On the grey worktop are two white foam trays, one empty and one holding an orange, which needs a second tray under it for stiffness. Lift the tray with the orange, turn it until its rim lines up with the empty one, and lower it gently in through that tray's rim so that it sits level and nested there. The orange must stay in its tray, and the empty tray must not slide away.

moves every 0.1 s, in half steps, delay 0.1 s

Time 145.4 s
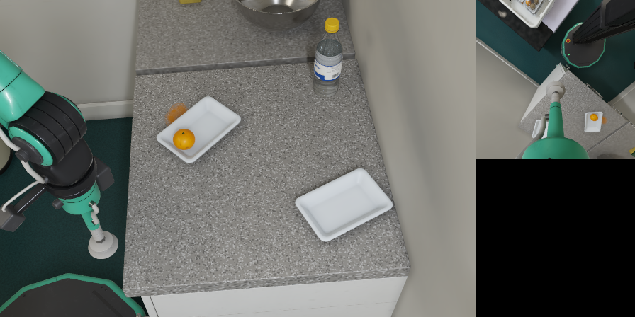C554 R443698352500600500426500567040e387583385

hold
R502500508500502500500
R506502522500506500500
R511504544500512500500
R518508568500518500500
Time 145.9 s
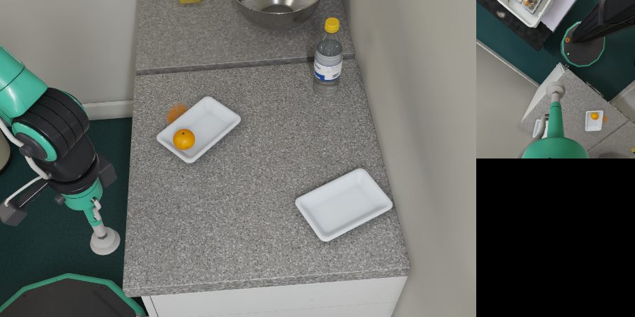C554 R444698357500600500429500570040e387583386

R523512588502524501500
R526514603502528501500
R528516607503530499500
R529518609503530499500
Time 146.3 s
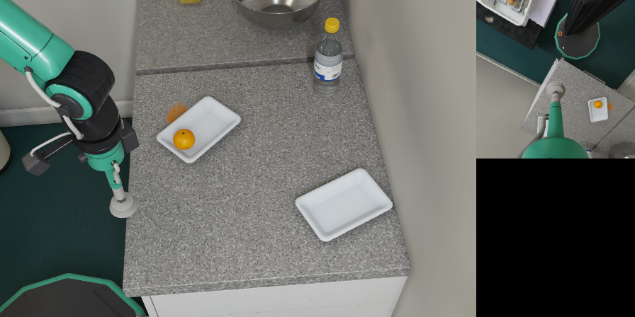C554 R449701374500600500441500581040e389583391

R527520608503532499500
R528520607503532499500
R528522607504530498500
R528524607504530498500
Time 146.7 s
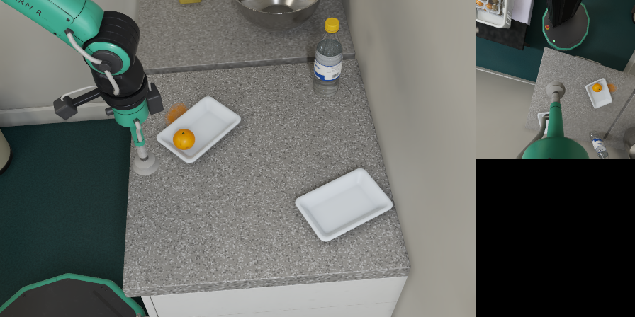C554 R455705397500600501461499592040e394585398

R529524605503530499500
R529524605504532500500
R526524606505532499500
R527524604504530498500
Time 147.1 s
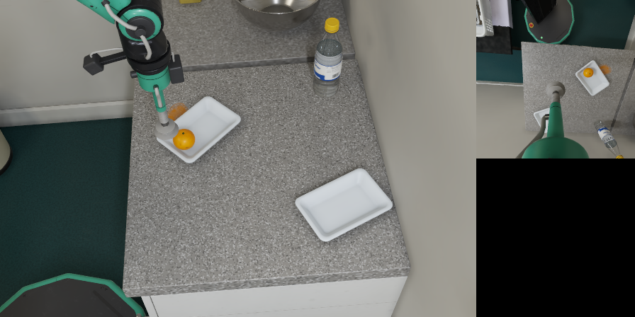C554 R462711423501600502485498599040e403591409

R526526606504530498500
R527526604504530498500
R527528604504530498500
R529528605503530499500
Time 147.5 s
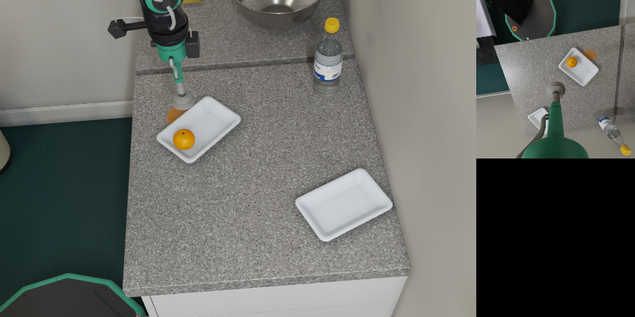C554 R468716442502600503504497600040e408596417

R527528601503530499500
R527528601502530497500
R523524592502528497500
R520520577504524498500
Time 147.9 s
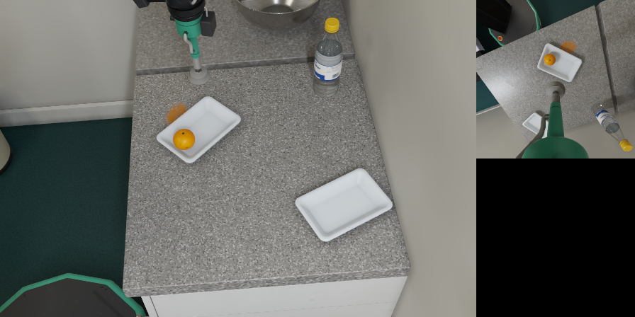C554 R474722465503600502526497596040e414607429

R514516555504518498500
R509510536502512497500
R505504519
hold
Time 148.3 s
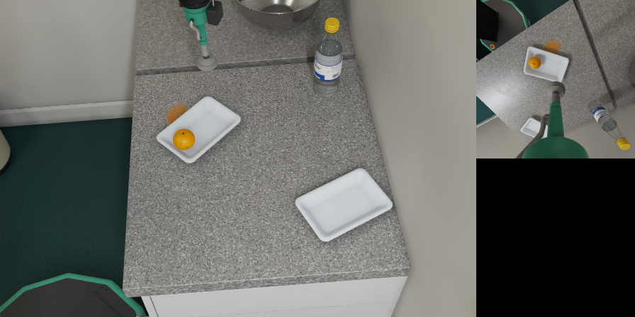C554 R477725476505600503537496593040e416615436

R499498497502500501500
hold
hold
R501504498
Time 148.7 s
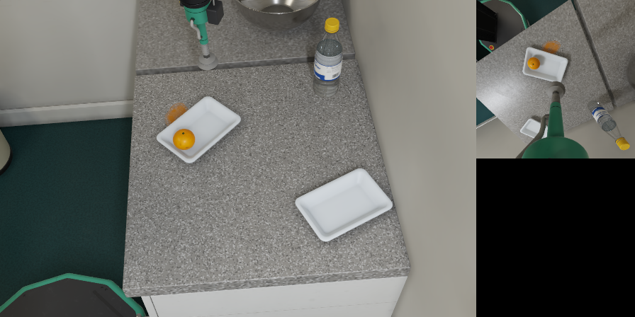C554 R477725476505600503538495593040e417615437

R501514498e502514501
R499526497e500526500
R498538496e500536500
R498546499e501542503
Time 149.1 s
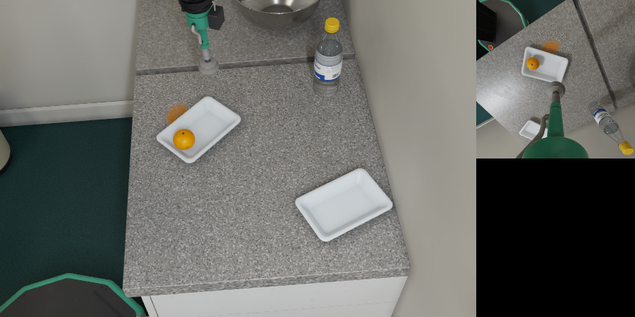C554 R477730476505600503538495593040e417618437

R498540499e501538503
R501532498e500534500
R501528498e500532500
R499530497e500532500
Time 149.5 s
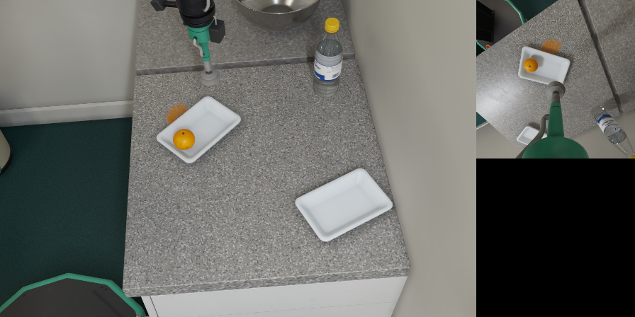C554 R477738476505600503537495593040e417626437

R499530497e500532500
R499530497e500532500
R499530497e500532500
R499528497e500532500
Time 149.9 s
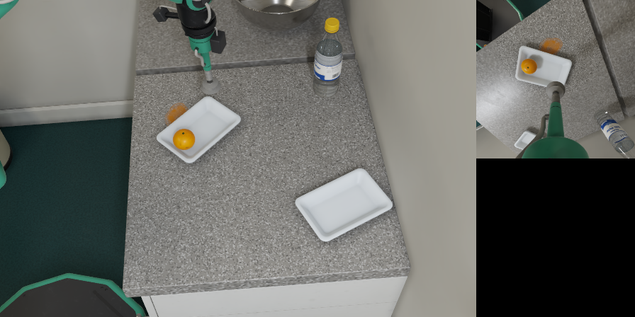C554 R477746476505600503537495593040e417635437

R499530497e500532500
R498530499e500532500
R498530499e500532500
R501528498e500532500
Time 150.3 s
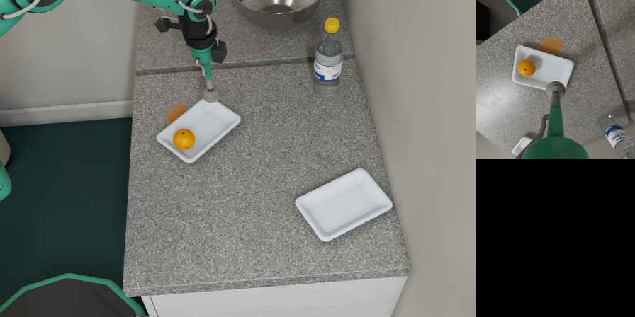C554 R477752476505600503537495593040e417640437

R501528498e500532500
R499530497e500532500
R499530497e500532500
R499528497e500530500
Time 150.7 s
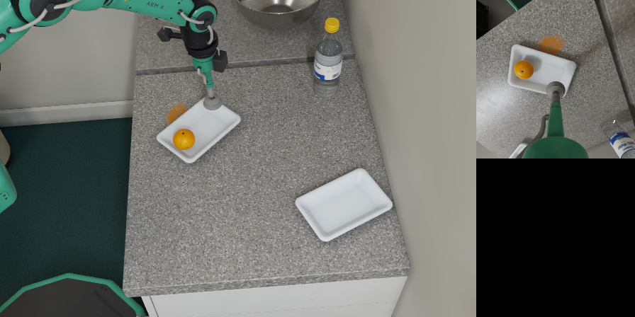C554 R477759476505600503537495593040e417646437

R499518497e497526498
hold
hold
R500498500
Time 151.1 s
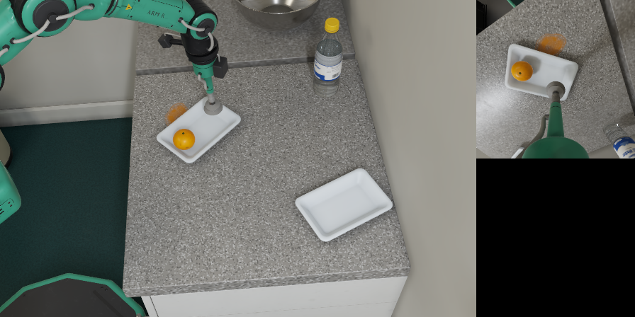C554 R477762476505600503537495593040e417651437

hold
hold
R497510498
R497522498
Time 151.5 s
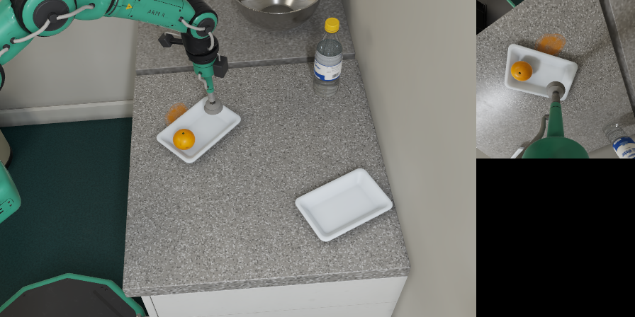C554 R477762476505600503537495593040e417651437

R497538498
R498546499501500498500
R497546498
R498540496
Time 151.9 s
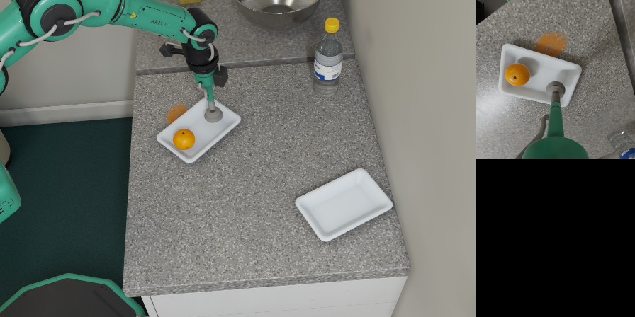C554 R476770476505600503537495593040e418655438

R499530497
R499526497
R502518501
R502512501
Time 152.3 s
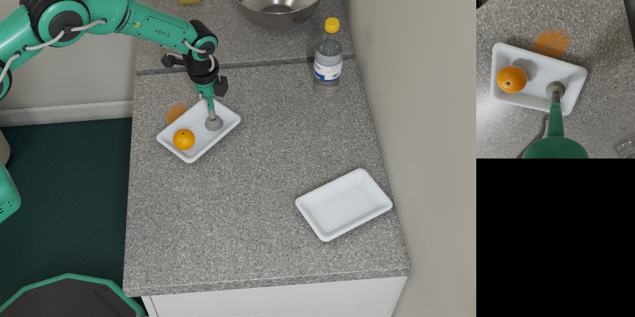C554 R476777476505600503537495593040e420659439

R503510499
R501508498
hold
hold
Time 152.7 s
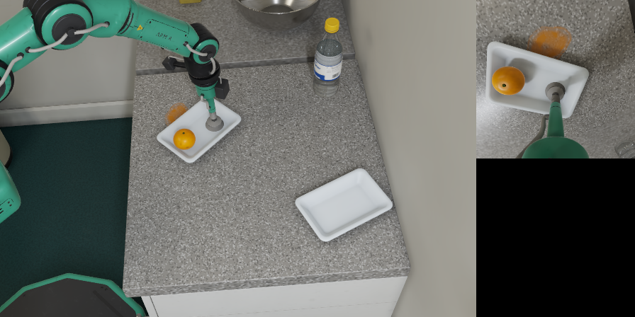C554 R477779477505600503537495593040e421661440

R499500497500500500460
R499502497
hold
hold
hold
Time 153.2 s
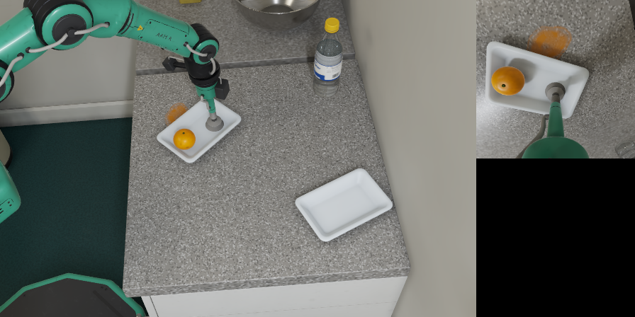C554 R477779477505600503537495593000e421661440

hold
hold
hold
hold
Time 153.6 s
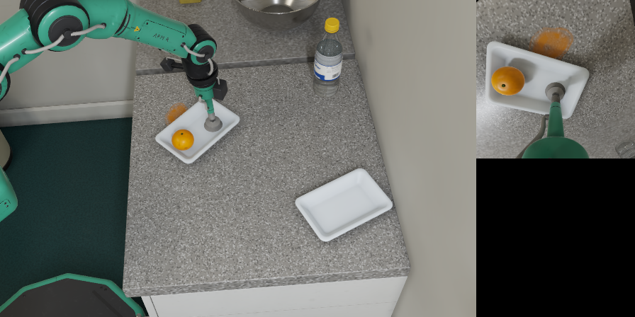C554 R476779476506600503537495593000e421662440

hold
hold
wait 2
R503502502
hold
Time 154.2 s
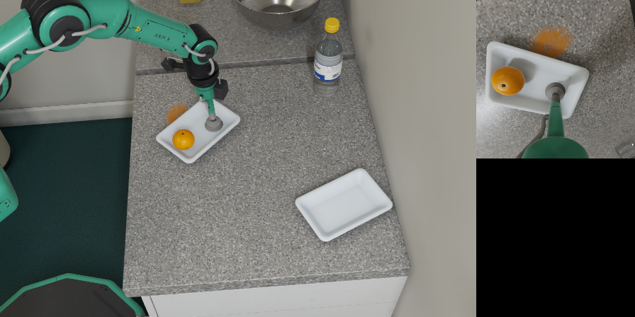C554 R476779476506600503537495593000e421662440

R504502500
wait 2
R502500501
R502496501
R504488500500498500500
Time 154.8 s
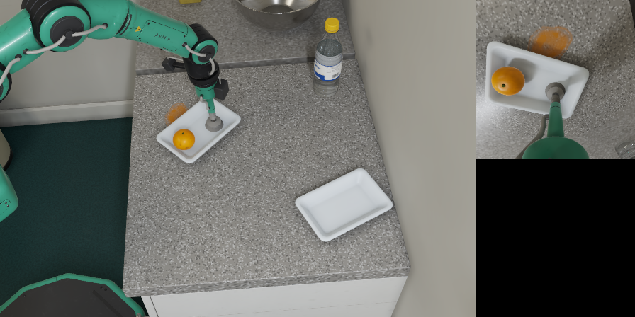C554 R476779476506600503538495593000e421662440

R505482499500492500500
R504480498499486502500
R505480496501480503500
R506484494500472504500
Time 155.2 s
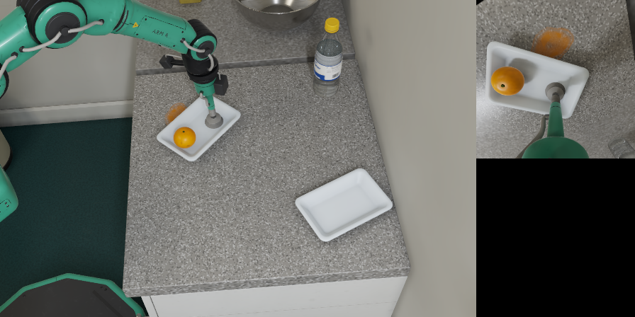C554 R477774476506600504529494596000e420659439

R507492492498466503500
R508498491499462502500
R506500490499462502500
R504500489499462502500
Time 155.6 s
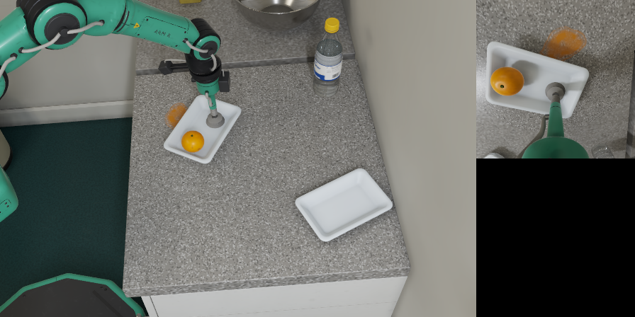C554 R478773474504600505506495600000e421659438

R504500489499462502500
R504500489499460502500
R504502486499460502500
R504502486499462502500
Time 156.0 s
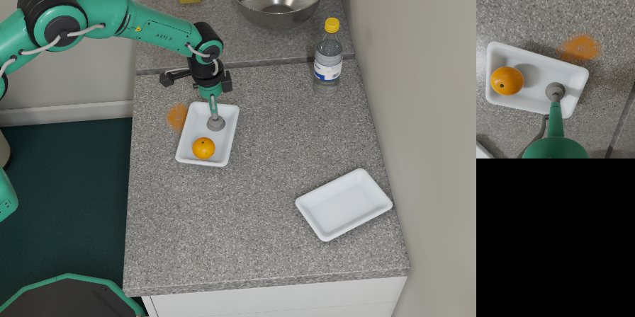C554 R478773471502600506474495596000e422658435

R502500485499462502500
R503500483499462502500
R502502480499462502500
R502502480499462502500
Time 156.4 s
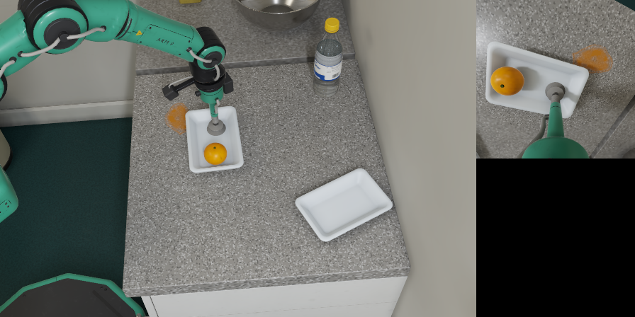C554 R478773468501600506451495587000e422658434

R502502480499460502500
R502500480497460501500
R503500479498462499500
R504500477500462500500
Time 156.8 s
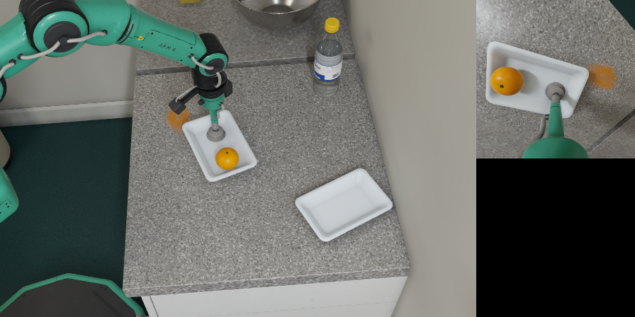C554 R478773463499600506426495567000e423657431

R502502476499462502500
R502502476497462501500
R503504474497462501500
R505506475498462499500
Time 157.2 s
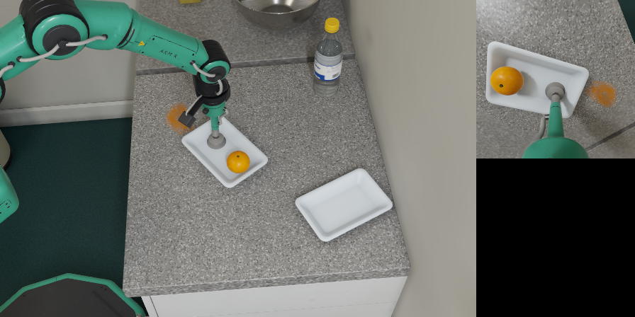C554 R478773458497600506412495547000e424656429

R504508477498466499500
R504510481498474499500
R504512486497480501500
R502516492497486501500
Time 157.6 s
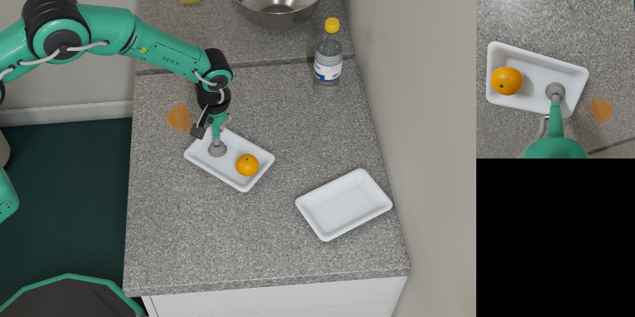C554 R479775454497600505404495526000e425657427

R502516497500492500500
R503514499
R502510501
R502508501
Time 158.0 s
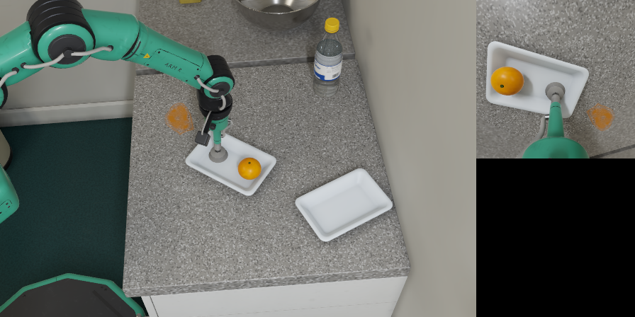C554 R479778453496600505402495521000e426659427

R502506501
R502504501
hold
hold
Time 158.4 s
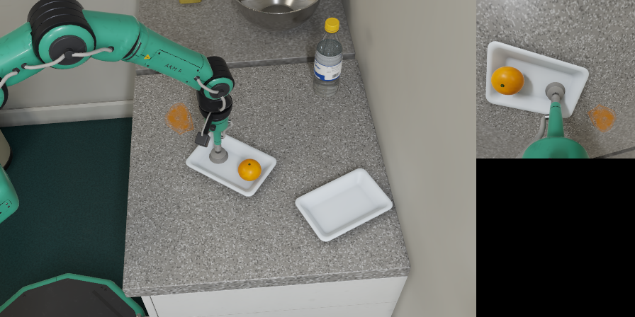C554 R479779453496600505402496521000e426659427

R499504502500500500530
hold
hold
R502502501
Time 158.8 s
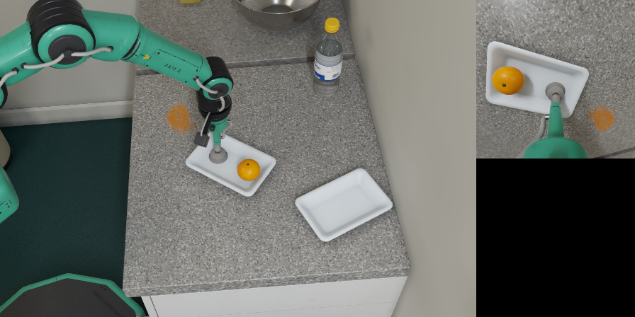C554 R479779453497600505402496521040e426659427

hold
hold
R499500497498500499500
R499500497495500497500
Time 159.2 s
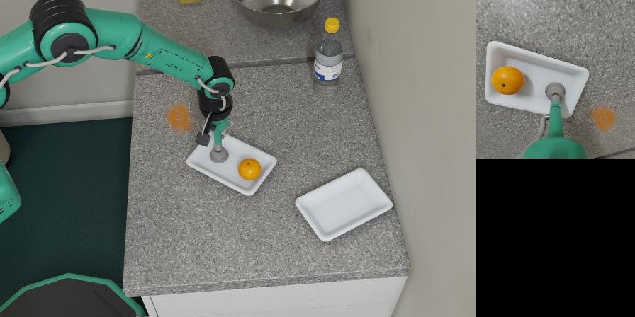C554 R479779453497600504402496521040e426659427

R500500496490500494500
R501500494484500488500
R501500494477500484500
R501500494475500483500
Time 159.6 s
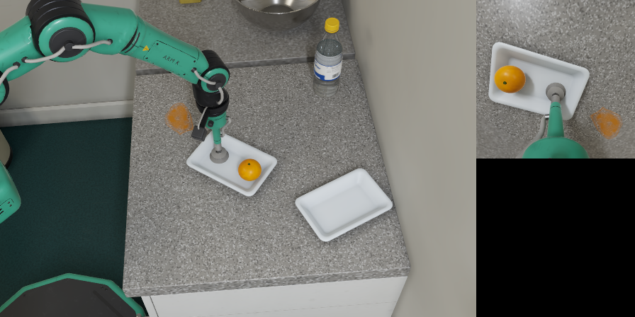C554 R480779452503600495402504521040e424658429

R502500492475500483500
R502500492475500483500
R501500494479500485500
R501500494485498489500
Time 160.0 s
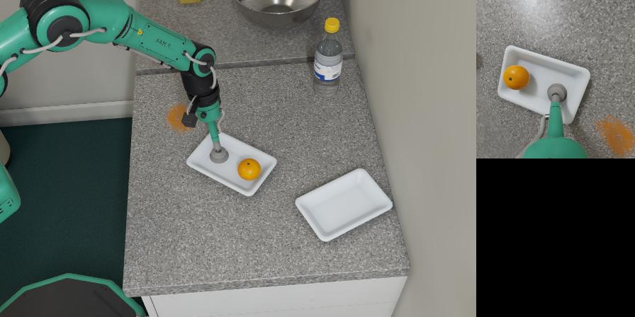C554 R480779451514596477404519519040e421658436

R500498496491500495500
R500500496
hold
hold
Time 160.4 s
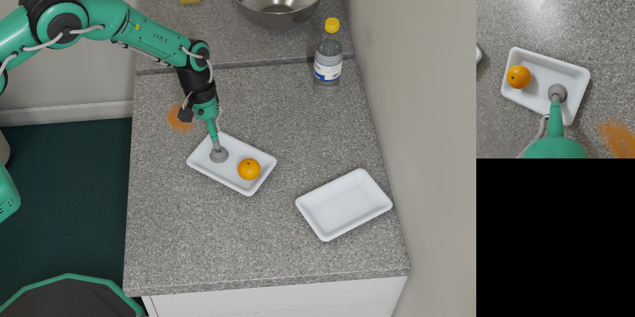C554 R481779451518594472404523518040e420659438

R499500497500500500460
hold
R499502497
hold
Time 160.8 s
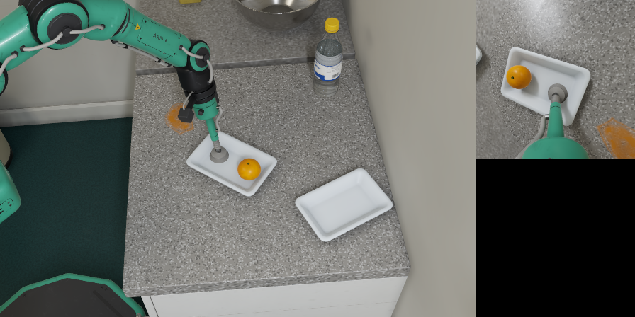C554 R481779451518594472404523518000e420659438

R499502497
hold
hold
hold
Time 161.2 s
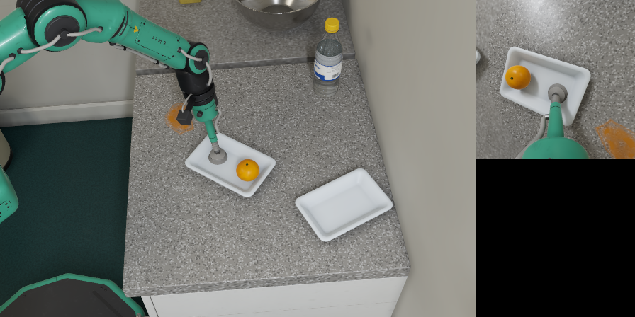C554 R480779450517595473404522518000e420660438

hold
hold
R502498501
R502494501
R504488500497496498500
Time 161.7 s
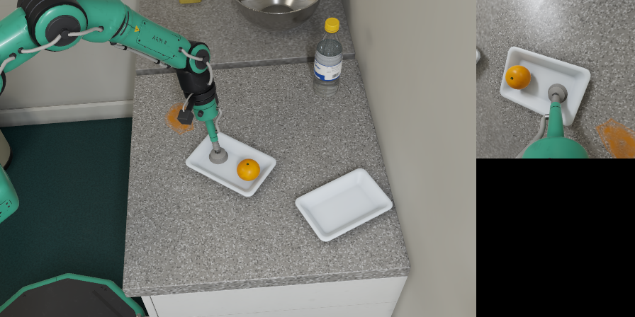C554 R480778450517595473404522518000e420659438

R505482499497492498500
R510476494497488498500
R519472491494482499500
R530472485494474499500
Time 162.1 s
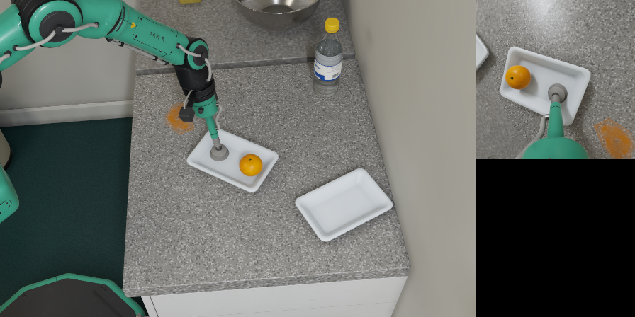C554 R481774450519595475403523511000e419657437

R538478478494468499500
R547484472497466498500
R556492468497466498500
R566496462496466495500
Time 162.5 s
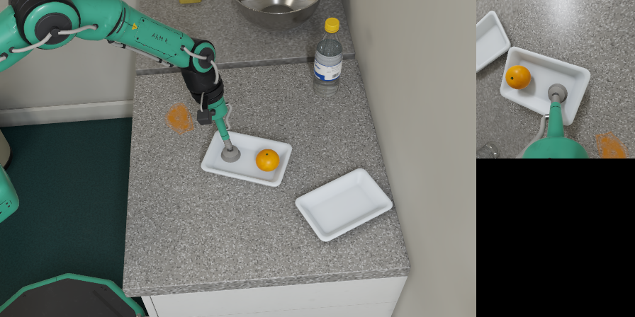C554 R489770444524595478403522488000e420653432

R571498458496466495500
R573500455498466496500
R575498456498464496500
R573500455497464498500
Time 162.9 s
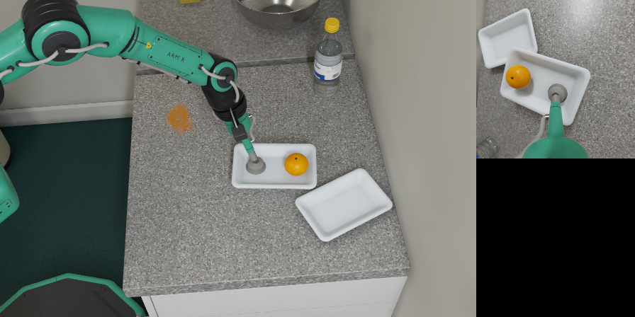C554 R504769435529594485409522464000e425656425

R575500456498464496500
R575500456498466496500
R573500455499466495500
R572500456499466495500
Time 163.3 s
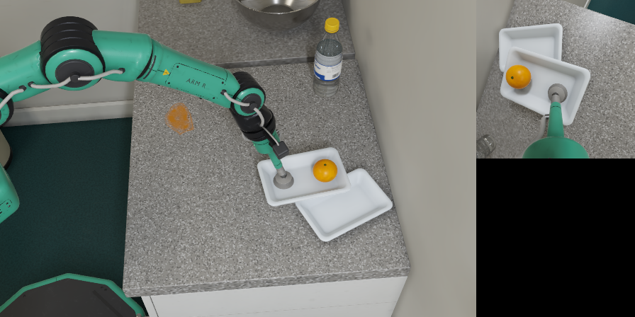C554 R519769426531595492421521442000e431662417

R569502457499468495500
R563502463498474496500
R555504470498480496500
R544504477500488496500
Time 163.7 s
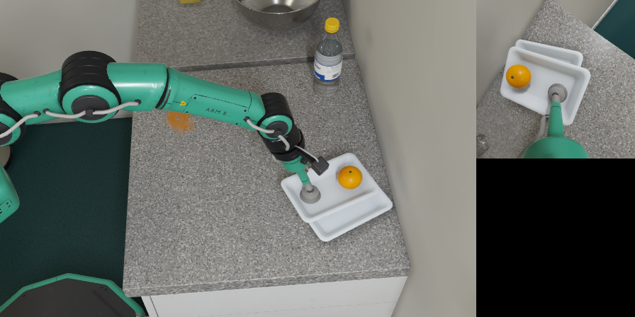C554 R532769417532595498435521427000e436673410

R534504481500494496500
R526502487
R517502494500500496500
R513502498501500494500
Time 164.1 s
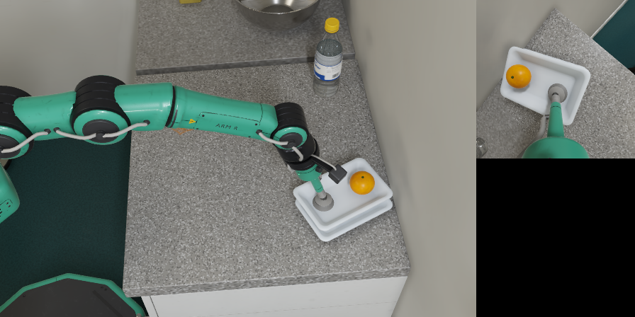C554 R537769413533595500439521424000e439684407

hold
hold
hold
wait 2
R508502502
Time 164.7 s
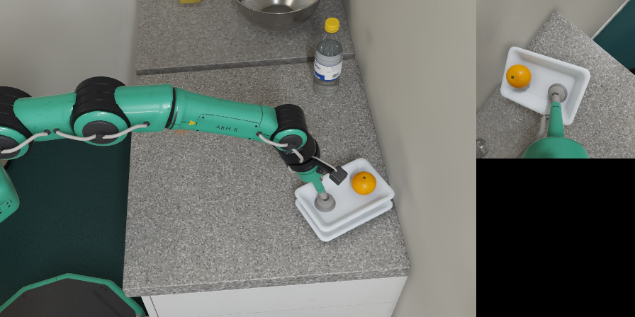C554 R538770413534594500439522424000e439684406

hold
R508502502
R509502501502500497500
hold
